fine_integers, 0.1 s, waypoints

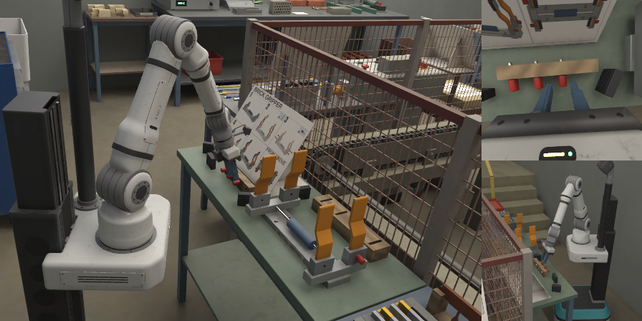R 375 341 882, 29 4 -96, 39 -92 8, 32. Base. Camera 236 -1028 1657, 10 88 -46, 99 -7 9
37507,34138,88247,30193,6370,4668,3242,0,0,0

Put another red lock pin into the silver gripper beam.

37658,34060,87893,30191,6370,4665,3242,-28,6,-6
